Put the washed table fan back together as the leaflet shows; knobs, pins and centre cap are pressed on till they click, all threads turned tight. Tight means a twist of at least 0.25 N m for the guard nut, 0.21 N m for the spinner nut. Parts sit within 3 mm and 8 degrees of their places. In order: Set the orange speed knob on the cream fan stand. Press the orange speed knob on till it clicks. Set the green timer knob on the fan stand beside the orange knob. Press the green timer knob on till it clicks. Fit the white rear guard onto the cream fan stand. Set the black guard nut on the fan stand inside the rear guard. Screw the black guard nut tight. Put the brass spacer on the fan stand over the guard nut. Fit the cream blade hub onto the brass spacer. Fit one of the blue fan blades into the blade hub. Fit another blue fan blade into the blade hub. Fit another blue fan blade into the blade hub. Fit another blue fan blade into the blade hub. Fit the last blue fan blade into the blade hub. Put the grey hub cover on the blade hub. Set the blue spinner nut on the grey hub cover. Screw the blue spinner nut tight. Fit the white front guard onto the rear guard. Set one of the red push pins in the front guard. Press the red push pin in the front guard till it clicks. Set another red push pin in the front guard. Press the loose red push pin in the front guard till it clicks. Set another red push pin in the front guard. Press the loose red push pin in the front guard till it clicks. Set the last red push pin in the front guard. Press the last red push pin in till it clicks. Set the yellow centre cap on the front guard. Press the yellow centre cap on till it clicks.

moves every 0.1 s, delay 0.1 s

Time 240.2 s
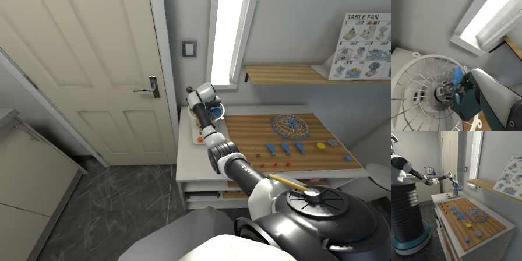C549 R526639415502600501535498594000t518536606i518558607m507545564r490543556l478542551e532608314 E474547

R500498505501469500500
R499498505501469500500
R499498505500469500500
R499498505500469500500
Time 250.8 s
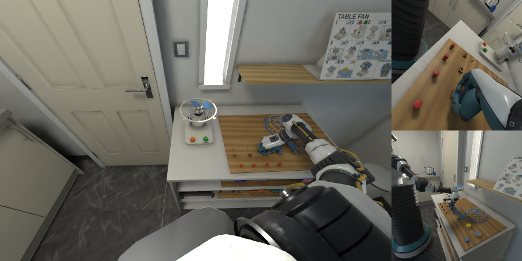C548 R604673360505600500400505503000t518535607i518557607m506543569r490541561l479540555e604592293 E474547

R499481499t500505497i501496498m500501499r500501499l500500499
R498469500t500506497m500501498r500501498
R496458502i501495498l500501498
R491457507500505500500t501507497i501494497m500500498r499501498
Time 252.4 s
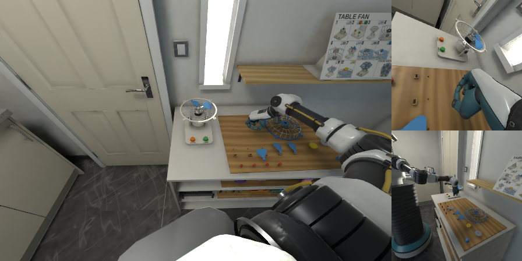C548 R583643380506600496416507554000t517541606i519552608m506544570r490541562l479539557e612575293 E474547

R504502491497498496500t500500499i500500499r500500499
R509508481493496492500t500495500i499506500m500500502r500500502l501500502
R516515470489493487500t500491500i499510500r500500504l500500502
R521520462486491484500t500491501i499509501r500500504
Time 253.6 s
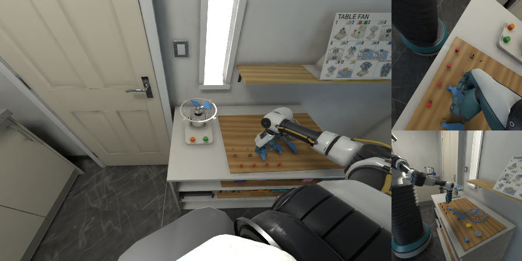C548 R601658353556582489418557501007t517532606i518563608m506543574r490540566l478539559e614578289 E474547

hold
hold
hold
hold
R499505499
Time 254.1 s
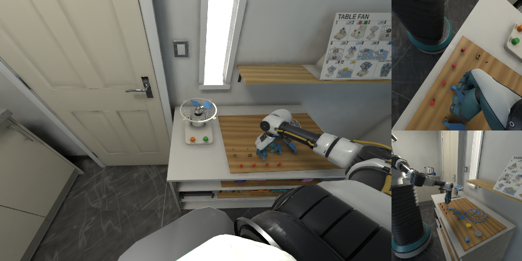C548 R601659351558581490419558498007t517532606i518563608m506543574r490540566l478539559e614578288 E474547

R499511499
R499516499
R499514500
R499509500
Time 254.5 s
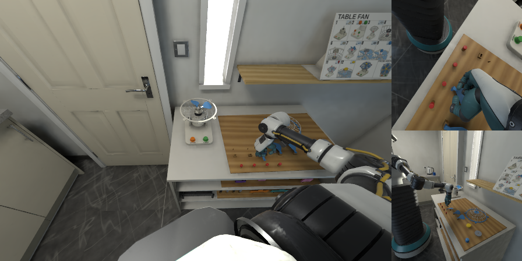C548 R601664351558581490418558498007t517532606i518563608m506543574r490540566l478539559e611588286 E474547

hold
hold
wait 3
R500498499
hold
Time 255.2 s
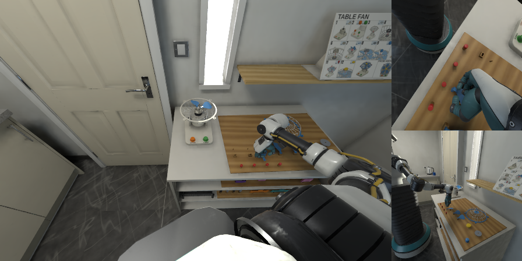C548 R601665352558581490419558498007t517532606i518563608m506543574r490540566l478539559e610590286 E474547

hold
hold
R499504500
R499510500
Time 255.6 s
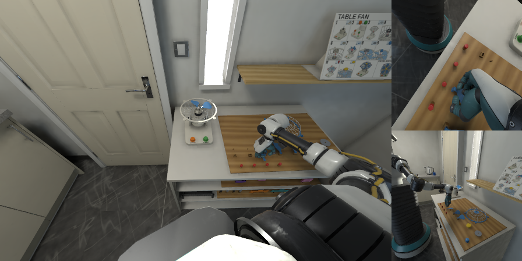C548 R601666352558581490419558498007t517532606i518563608m506543574r490540566l478539559e610590286 E474547

R499514499
R499514499
R499514499
R498513500
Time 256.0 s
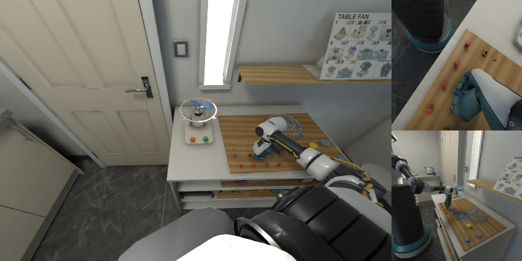C548 R601671351558581490419558498007t517532606i518563608m506543574r490540566l478539559e607596285 E474547

R498508500
hold
Ri499503502
Ri499504503
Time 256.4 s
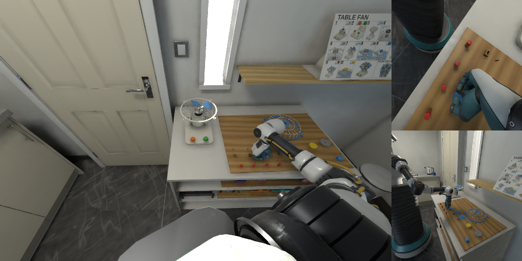C548 R601673352557581490418557498004t517532606i519559606m506543574r490540566l478539559e604600285 E474547

Ri499505503
R501498499i499506504
R501492499
R501486499i498506503
R499482499i499504502
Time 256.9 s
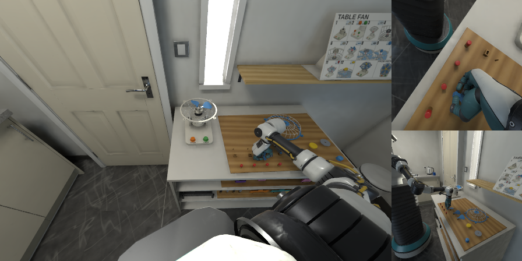C548 R601671352557581490418558498007t517532606i517564609m506544574r490540566l478539559e606597285 E474547

R499479499i500500499
R498479499i500498498
R499478499
R499476499
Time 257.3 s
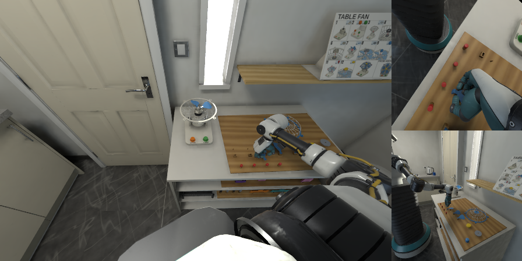C548 R601665352558581490419558498007t517532606i517564608m506544574r490540566l478539559e609591285 E474547

R500479499i500499500
R500486499
hold
hold
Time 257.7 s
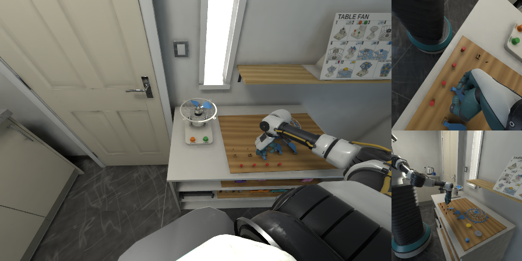C548 R601659352558581490419558498007t517532606i518563608m506544574r490540566l478539559e613579288 E474547

hold
R498496508501500507500
R497493517504500515500
R497491525506501521500
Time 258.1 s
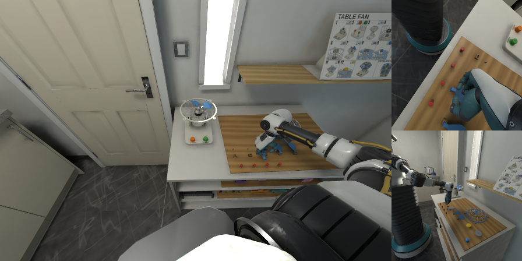C548 R600659354551585491414551499007t517532606i518563608m506544574r490540566l478539559e613578289 E474547

R497491526507501523500
R497492525506501522500
R497492522505501520500
R497495513503500513500
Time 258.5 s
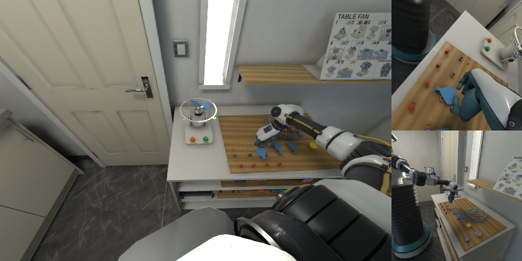C548 R598657364525597498403525503007t517532606i518563608m506544574r490540566l478539559e611580292 E474547

R498497505
hold
hold
hold
hold
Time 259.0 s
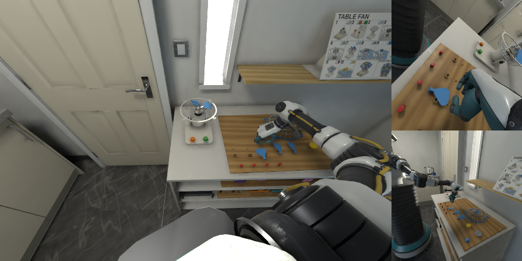C548 R598656366520598499402520503007t517532606i518563608m506544574r490540566l478539559e610581293 E474547

R501500491499498497500
R502503483497496494500
R504505474494494491500
R505506470493493490500
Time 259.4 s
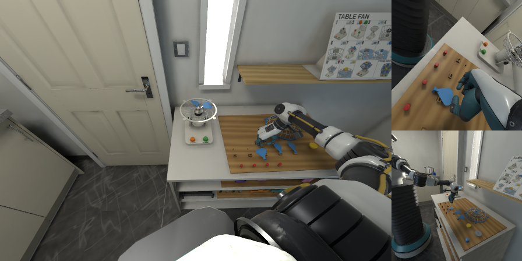C548 R599658361526596497404526498007t517532606i518563608m506544574r490540566l478539559e612578291 E474547

R505505472493493491500
R504504477495495493500
R502501487497497496500
hold
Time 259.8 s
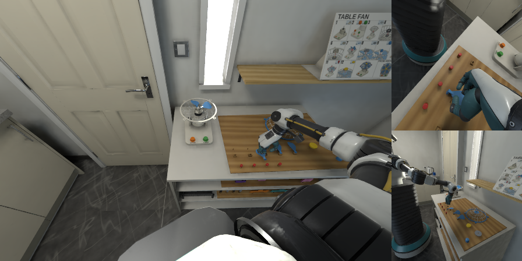C548 R601660353536593492407535489007t517532606i518563608m506544574r490540566l478539559e614573290 E474547

R499498498
hold
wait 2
R499504499
R499510499
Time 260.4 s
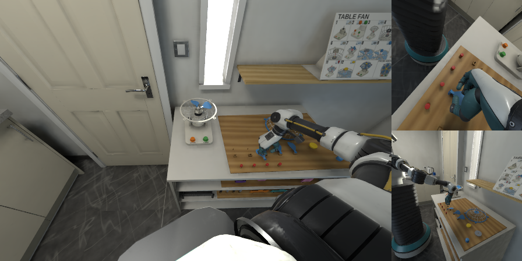C548 R601660352536593492407535489007t517532606i518563608m506544574r490540566l478539559e614574290 E474547

R499515498
R499513499
R499508499
hold
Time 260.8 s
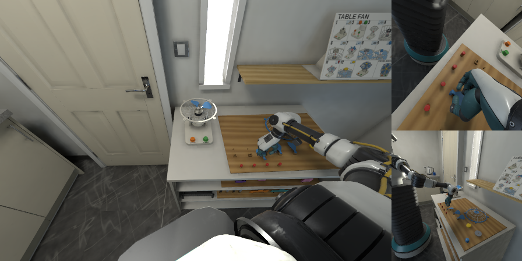C548 R601665352536593492407535489007t517532606i518563608m506544574r490540566l478539559e611584288 E474547

hold
hold
R500504499
R500510499
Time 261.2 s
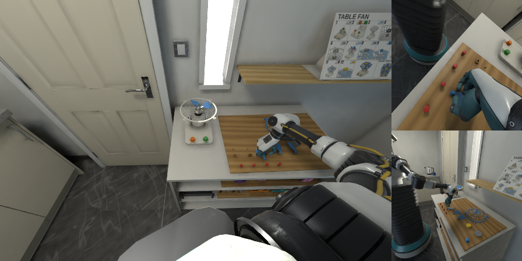C548 R602666352536593492407535489007t517532606i518563608m506544574r490540566l478539559e611584288 E474547

R499514499
R498514499
R499513499
R499513499
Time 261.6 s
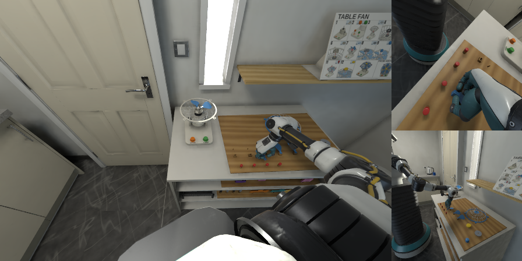C548 R601672352536593492407535489007t517532606i518563608m506544574r490540566l478539559e609590288 E474547

R499508499
hold
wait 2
Rt500504500i500496500
hold
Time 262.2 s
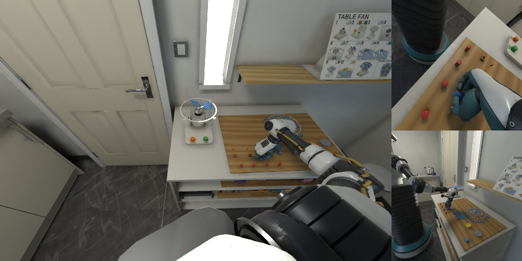C548 R601675352536593492407535489007t517532606i518563608m506544574r490540566l478539559e606594287 E474547

Ri500495500
Rt500498500i501495500
Rt501500499i501498499r500500499
Rt501504497i501496497m500500497r500500497l501500498
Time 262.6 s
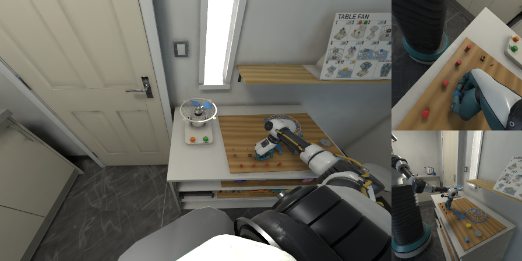C548 R601675352536593492407535489002t517534607i518559609m506544574r490540566l478539559e606594287 E474547

Rt501508496i501495496
Rm500500497r500500497l501500497
Rt501508497i501494498m500500497r500500497
Rm500500497l501500498
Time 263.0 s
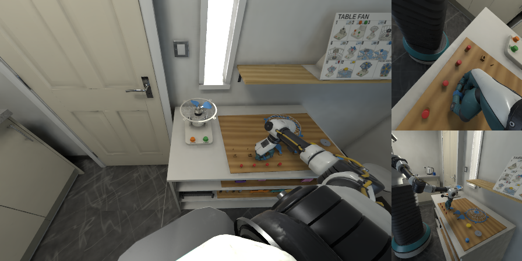C548 R601675352536593492407535489001t518534606i519557607m507544571r490540563l479539557e606594287 E474547

Ri501493497m500500497r500500497l500500498
Rm500500497l500500498
hold
Rm500500497r500501497l500501498
